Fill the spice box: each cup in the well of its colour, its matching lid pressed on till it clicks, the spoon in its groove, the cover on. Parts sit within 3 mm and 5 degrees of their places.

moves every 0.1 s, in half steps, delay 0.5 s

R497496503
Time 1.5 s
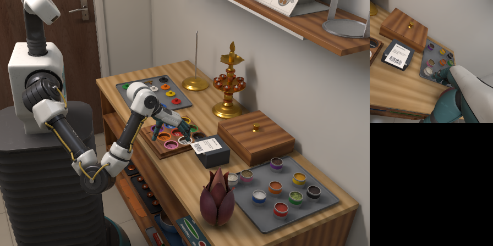C534 R492724560500600500598500519096t515488623i521606624m504606625r487607622l472604602e435731510

hold
Ri501500500r500489501l500498501
Ri502500500m501500500r500458494l502476507
Rm502500500r502436467l506446496
Rm502500500r503447447l507438468
Ri501500500r502475452l504461454
Rl501488464
Rl501500485
Rl501500497
R498492501r500500499l501500498
R498480501e496482495
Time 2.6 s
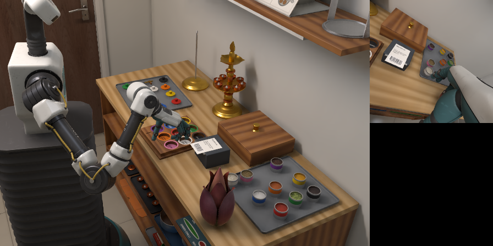C534 R492724560500600500598500519096t515488623i523606624m506606625r490540582l478542588e435731510

R497464503l500500498e493468498
R497450503l500500498e492452499
R497442503e494448500
R497436503e498444501
R498442504e494448500
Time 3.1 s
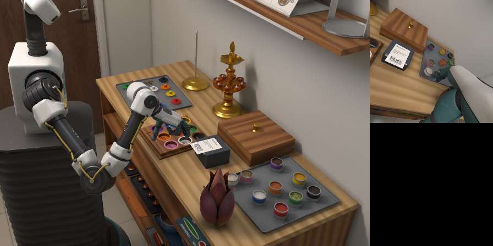C534 R492724560500600500598500519096t515488623i524605624m506606625r490540567l479539562e435730510

R500450503e493450498
R498454501e489452496
R498452501e490452495
R497450503e493452495
R498452504e495454497
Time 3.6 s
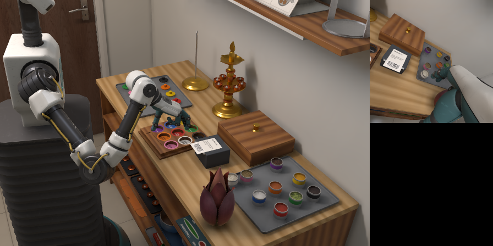C534 R492711560500600500598500519096t515488623i524605624m506606625r490540566l478539560e435717512

R498454504e493454495
R498458501e489454494
R498468501e485460492
R498482501
hold
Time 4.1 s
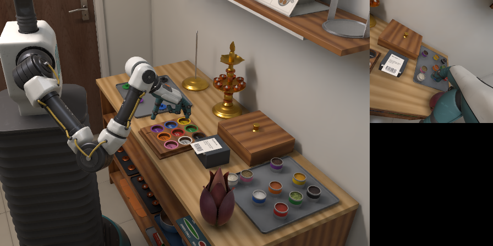C534 R492699560500600500598500519096t515488623i524605624m506606625r490540566l478539560e434706513

hold
hold
hold
hold
hold
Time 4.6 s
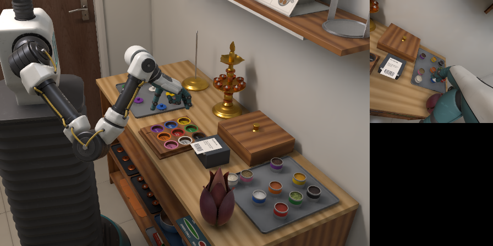C534 R492692560500600500598500519096t515488623i524605624m506606625r490540566l478539560e432698512

B500496504
B501490509
B502484516
B503478521
B503472527
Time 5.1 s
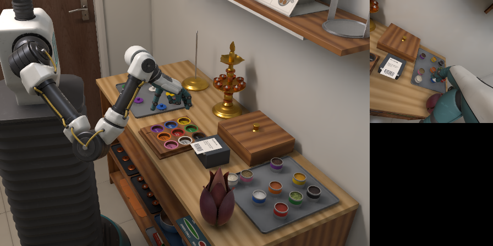C534 R492692560500600500598500519096t515488623i524605624m506606625r490540566l478539560e433699512

B504466531
B505461536
B506457541
B507453545
B507451548
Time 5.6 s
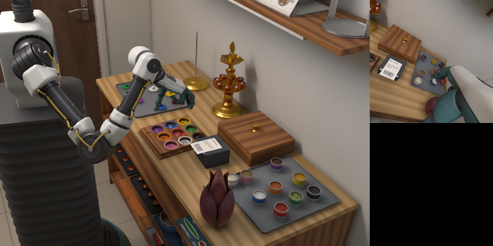C534 R497692559500600500597500525096t515488623i524605624m506606625r490540566l478539560e440698507

B508447551
B508445553
B508443554
B508443555
B509442555
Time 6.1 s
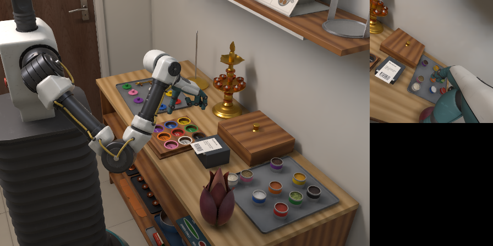C534 R509692557500600500592500539096t515488623i524605624m506606625r490540566l478539560e461698497

B509443554
B508444554
B507447551
B507450548
B507452546
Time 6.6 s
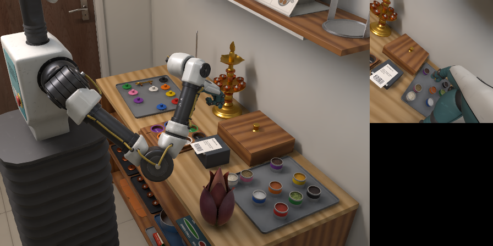C534 R525692557500600500583500556096t515488623i524605624m506606625r490540566l478539560e490699490

B506456542
B505460538
B505466533
B504471528
B503476523
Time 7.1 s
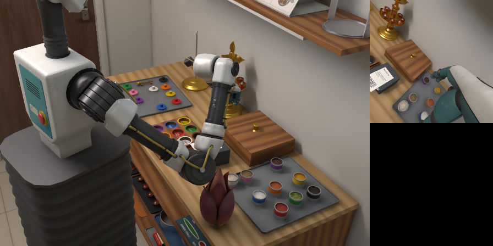C534 R540692560500600500571500570096t515488623i524605624m506606625r490540566l478539560e517699488

B502482517
B501489511
B500495505
hold
hold
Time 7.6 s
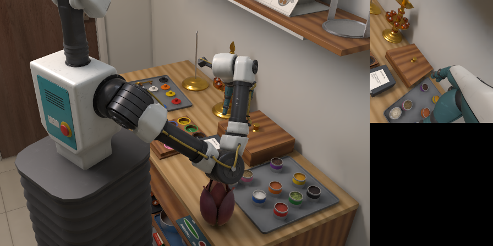C534 R550692564500600500562500578096t515488623i524605624m506606625r490540566l478539560e535699490

hold
hold
hold
hold
hold
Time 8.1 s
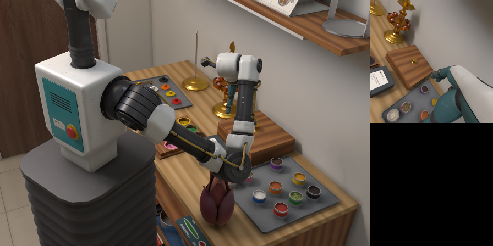C534 R550692565500600500561500579096t515488623i524605624m506606625r490540566l478539560e538699490

hold
R496496501
hold
R494498502503500503500
R490498506507500505500
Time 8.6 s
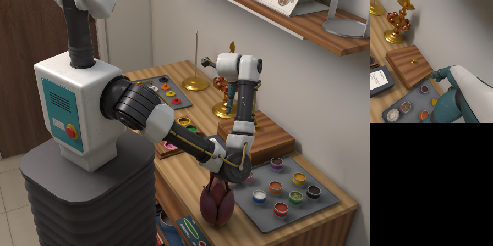C534 R551692564500600500561500579096t515488623i524605624m506606625r490540566l478539560e538699489

R485500513509500508500
R479498518513500512500
R473498521517500517500
R467496523521500521500
R461494526522500526500
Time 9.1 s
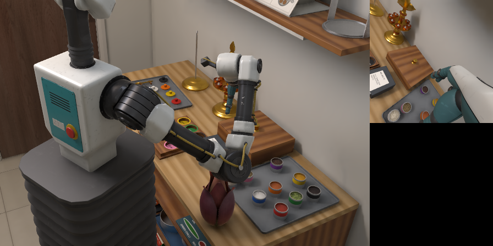C534 R550692565498600502561500579096t515488623i524605624m506606625r490540566l478539560e538699489

R455492528527502532500
R452486531530502538500
R448480529532504546500
R447472527533506553500
R446464526534508561500
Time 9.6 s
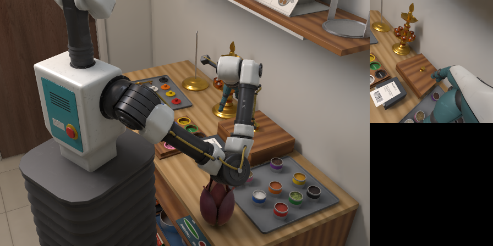C534 R543692571483597516561498579096t515488623i524605624m506606625r490540566l478539560e537700487

R449452520535510568500
R456444517534510576500
R467434510532512583500
R480428507532514592500
R497420503530516599500
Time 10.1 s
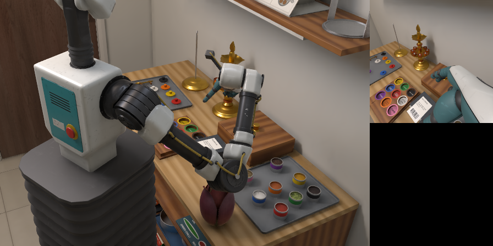C534 R530686578448575541565503576096t515488623i524605624m506606625r490540566l478539560e534703481

R520420496528516606500
R543422489526518612500
R569432482524520619500
R591446477522520624500
R615464471522520629500
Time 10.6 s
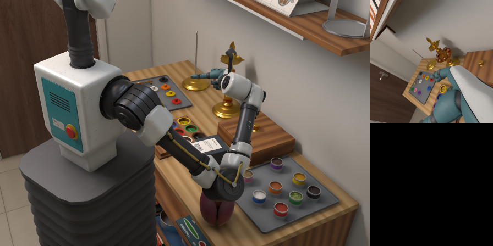C534 R522668581422511561561531573096t515488623i524605624m506606625r490540566l478539560e531705474

R634488466522522632500
R648518460523524634500
R652548453523526634500
R653580444523528634500
R645608435523532634500
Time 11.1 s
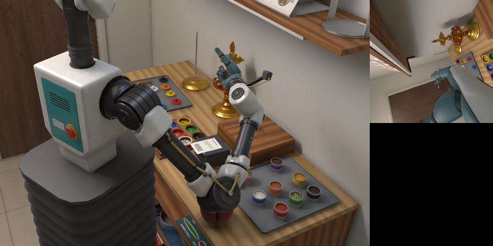C534 R543650577464434566522563575096t515488623i524605624m506606625r490540566l478539560e527706464

R628634428523536628500
R610656423524542625500
R590674414522546624500
R563674411523548615500
R540662415525548608500
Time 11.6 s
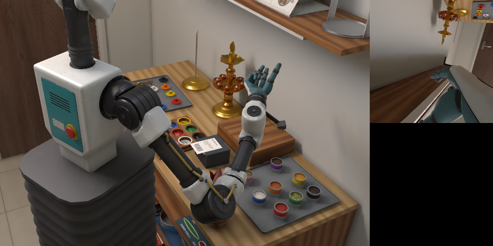C534 R584664564561439550473544586096t515488623i524605624m506606625r490540566l478539560e523706455

R521634429526544597500
R508606445528540587500
R499586459528538579500
R491574465529538573500
R485564471525538568500
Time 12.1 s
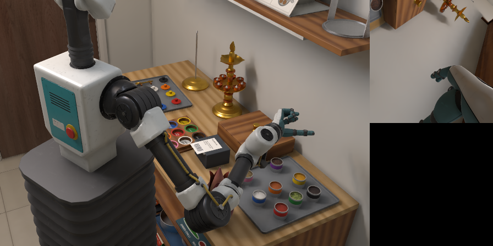C534 R607709541597521514486501599096t515488623i524605624m506606625r490540566l478539560e519704447

R481558472522536563500
R479550476517534557500
R476546478516534552500
R474536483514530546500
R474530485511528541500
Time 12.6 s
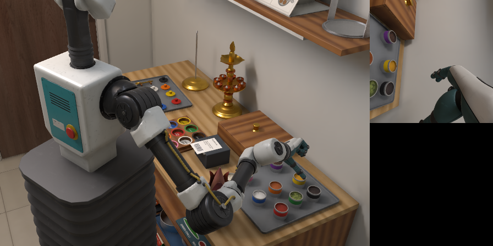C534 R606734529563577498526481595096t515488623i524605624m506606625r490540566l478539560e521701444

R475526487509524537500
R478522490508522533500
R482516492505518527500
R483510493504514520500
R488506495502510514500
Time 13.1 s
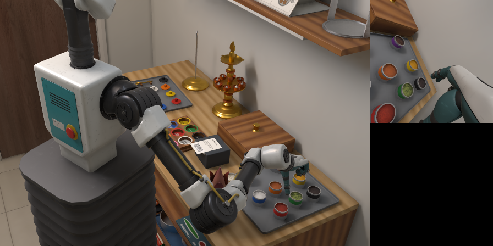C534 R599746524524597497557488581096t515488623i524605624m506606625r490540566l478539560e523698443

R490504498501506510500
R494500500500504506500
hold
hold
hold
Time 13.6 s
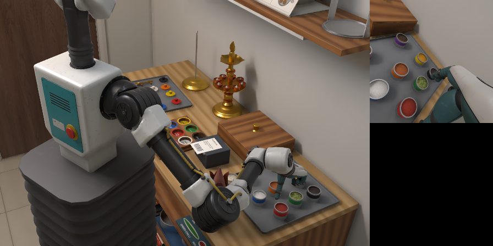C534 R594750521502600500570498571096t515488623i524605624m506606625r490540566l478539560e524696442

hold
hold
R498494504
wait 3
R498492501502494499500t500505501i500493501m500494500
R498486501502486499500t500512501i500485501m500488500
R500484500500474500500t500512501i500486501m500488500
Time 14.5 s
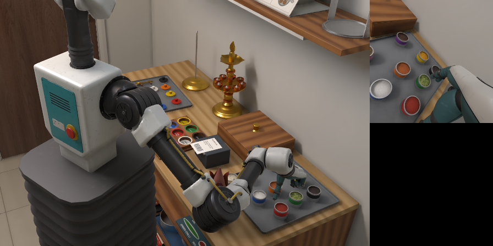C534 R593750521500600500571500570096t515488623i524605624m506606625r490540566l478539560e525696443

R498488501500466500500t500513500i500489500m500488500
R498492501500462500500t500505500i500496500m500490500
R497494500500460500500t500506500i500496500m500495500
R497494500500460500500t500502500i500501500m501500500
R497498500500460500500t500513500i500495500m500496500r500501499l501500498
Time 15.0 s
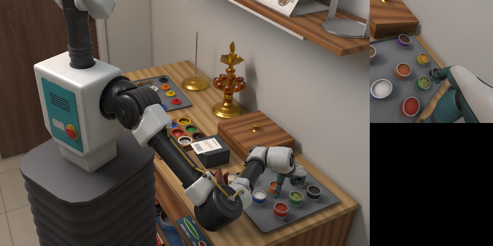C534 R593749522500600500565500576081t515498624i524592626m506596625r490540566l478539560e527692441

R498502501500460500500t500502500i500499500m500498500r500501500l501500499
R498508501500460500500t500513500i500493500m500492499r500500499l501500498
R498518501500460500500t500496500i500501500m500501500r500500501l500500501
R498528501500460500500m500501500
R498544501500462500500l500500501
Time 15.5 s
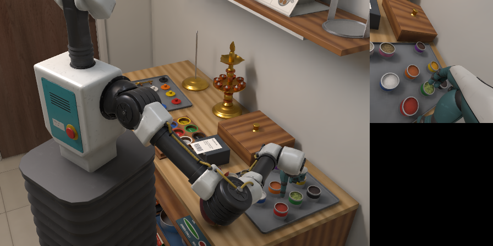C534 R593748521500600500536500593066t515507624i524587626m507588625r490540566l478539560e531686441

R498556501500466500500
R496554501500478500500
R496542501499488498500
R497522500
hold
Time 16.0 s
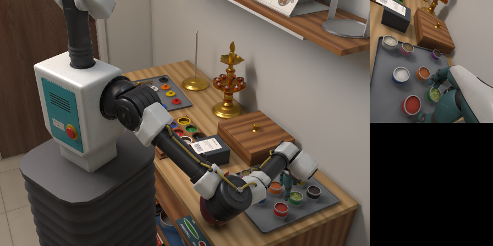C534 R594754521500600501503499600062t515509625i524586626m506586625r490540567l479539560e532693450

hold
hold
R498496501500500500500
hold
hold
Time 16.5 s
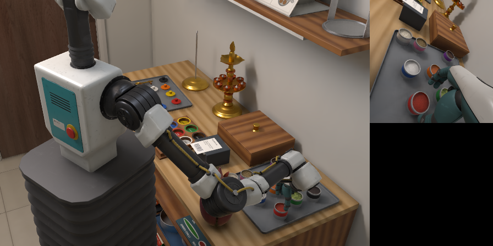C534 R593764521500600500492500600063t515508624i524586626m506586625r490540567l479539560e531700458

R497510500
R497524500
R497536500
R497540503
R497536503
R497526503
R497512500
hold
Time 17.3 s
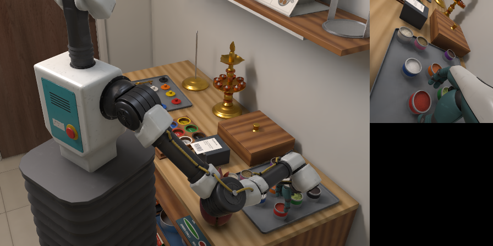C534 R593767521500600500492500600063t515508624i524586626m506586625r490540567l479539560e530702460

hold
hold
hold
hold
hold
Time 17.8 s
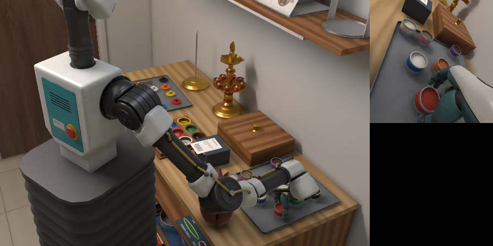C534 R593774521500600500492500600063t515508624i524586626m506586625r490540567l479539560e529704464

R499494498
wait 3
Rt500505500i500496500m500495500
hold
Rt500505500i500496500m500495500
Rt500504500i500495500m500495500
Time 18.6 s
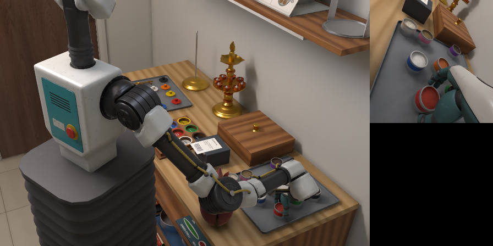C534 R593774521500600500492500600063t515508624i524586626m506586625r490540567l479539560e529704464

Rt500504500m500495500
Rt500504500i500495500m500495500
Rt500504500i500495500m500495500
Rt500499500i500494500m500498500
Rt500501500i500499500m500499500
Rt500510499i500497499m500497499r500500498l500500499
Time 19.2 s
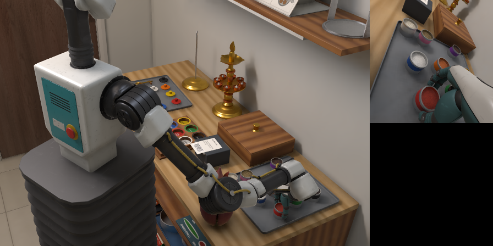C534 R593774521500600500492500600049t515514624i524579626m506578625r490540567l479539560e529704464

Rt501520497i499494499m500492498r500500497l500500497
Rt502523495i499490498m500490497l501500497
R498494501r500500497
R497480500t501522496i499487498m500487497r500500497l501501498
R499460498l501500498
R499444498r500500497l500500498
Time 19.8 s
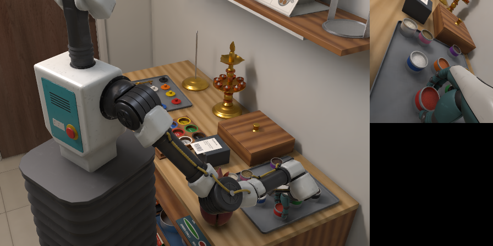C534 R593774521500600500492500600044t515517624i524576625m506575625r490540565l478539559e529704464

R498434501t501523495i498489498m499489497r500500497l500500498
R500422506
R503410513500498500500r500501497l500501498
R509414529500496500500
R514428544500494500500
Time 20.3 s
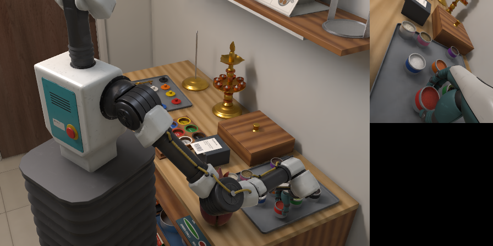C534 R594768521500600500492500600043t515517625i524574626m506574625r490540561l479540555e530702460

R515456548500494500500t502523495r500501498l500501498
R513480539500496500500
R506496522
R502498509500498500500r500502499
hold
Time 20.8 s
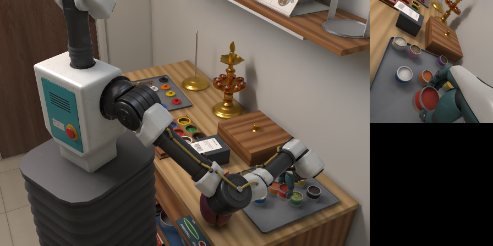C534 R595750526500600500490500599043t515517625i523575626m505574625r490541558l478541553e534695458

R497496500
hold
hold
hold
B500500506
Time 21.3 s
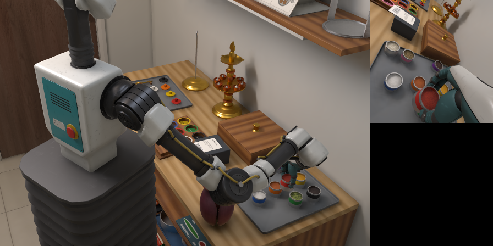C534 R598748531500600500487500599043t515517625i523575626m505574625r490543556l478542551e536698466

B500500516
B500500529
B500500541
B500501551
B500501559
B501501568
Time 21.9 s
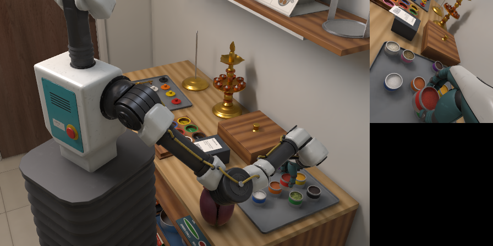C534 R597748534500600500485500599043t515517625i523575626m505574625r490543555l478542551e536698467

Rt500523495m501489497 B501500574
B500501578
B500501582
B500501582
B501500582
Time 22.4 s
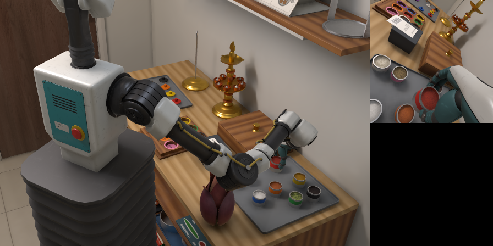C534 R589748564500600500467500594043t515517625i523575626m505574625r490543555l478542551e543698487

B500501578
B500501573
B500501565
B501500558
B501500547
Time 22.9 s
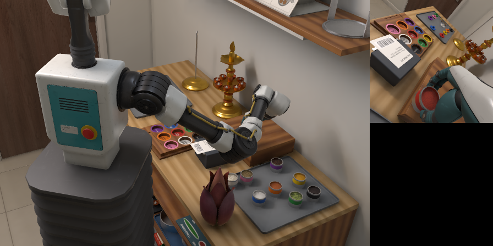C534 R567748607500600500441500581043t514517624i523575626m506574626r490543555l478542551e545698520

Rt502523495 B500500537
B500500526
B500500514
hold
hold
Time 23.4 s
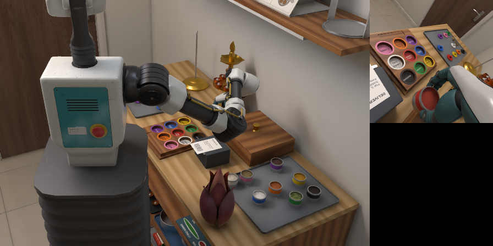C534 R542748635500600500424500565043t514517624i523575626m506574626r490543555l478542551e540698545

hold
hold
hold
R479496500
R456496501
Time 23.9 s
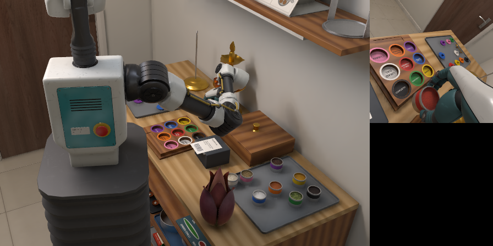C534 R536748640500600500421500562043t515517624i523575626m506574626r490543555l478542551e538698550

R425496505500502500500t503523495m499489496
R403496507
R389504509500502500500
R387514508500502500500
R400530507
R415544505500502500500
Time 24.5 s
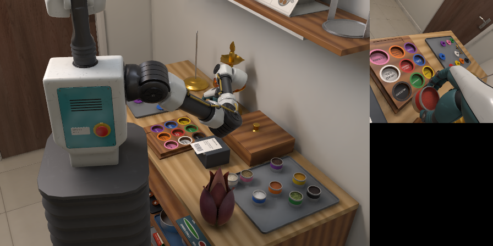C534 R531748640500600500421500562043t515517624i523575626m506574626r490543555l478542551e536701549

R444546503
R472538501
R492520499
hold
R499498498
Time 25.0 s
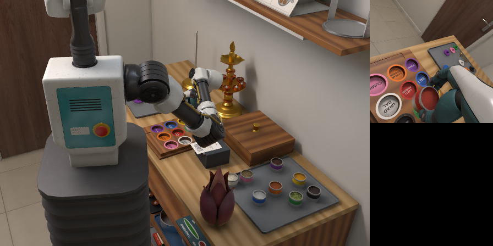C534 R506752642500600500423500563043t516517625i523575625m505574625r490543555l478542551e519714550

hold
Rt500523495
hold
R499498498
R493512501
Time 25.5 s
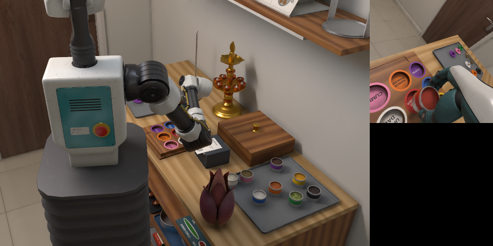C534 R501760642500600500423500564043t516517625i523575625m505574625r490543555l478542551e514716550

R488530505
R485544505
R488550505
R493544501
R497532500
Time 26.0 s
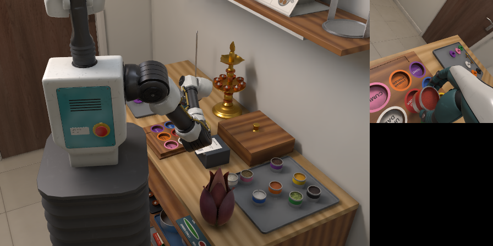C534 R500760642500600500423500564043t515517625i523575625m505574625r490543555l478542551e514716550

R499516498
hold
hold
hold
Rt500512498i500495499m500495499
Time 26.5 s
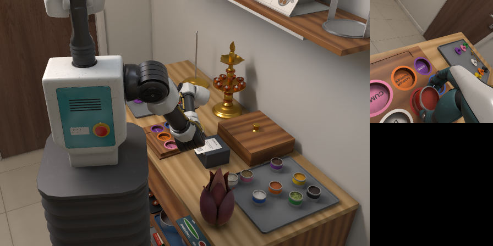C534 R498772643500600500423500564043t515517625i523575625m505574625r490543555l478542551e508718552

R499498498t501500500i500499500m500499500
Rt500498500i500502500m500502500
R499494498t500496500i500504500m500504500
R499478498t500491500i500511500m500511500r500499502l500499501
R499458498m500511500r500496503l501497503
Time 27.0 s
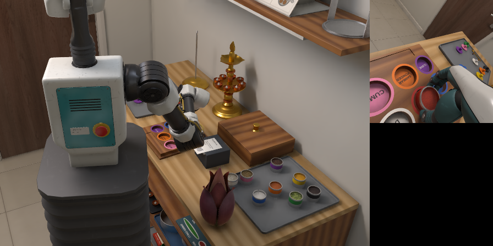C534 R498773643500600500423500564043t515517625i523575625m505574625r490543555l478542551e508718552

R504436499502502499500t500495500i500506500m501507500r500498506l501498505
R511422498500504500500t500499500r500499504
R531412497500512500500t500501500r500500503
R553412497500518500500r499501504l500501503
R578430496500526500500
R595452497500532500500
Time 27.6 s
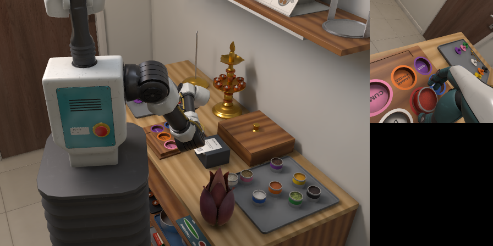C534 R498768643500600500423500564063t515507625i524586626m506585625r490541558l478540553e510718551

R605474496500536500500r500500502l500500501
R610488495500538500500
R610496495500538500500
R610498495500538500500r500499501l501499501
R605498496500536500500
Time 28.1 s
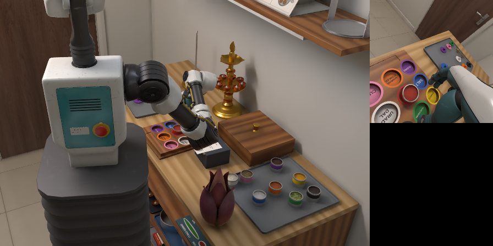C534 R511750643500600500433500574063t515508625i524586626m506586625r490541564l478540558e526710547

R595496497502532499500
R574496497500526497500
R547496496500518497500
R523498499
R507496499500502500500
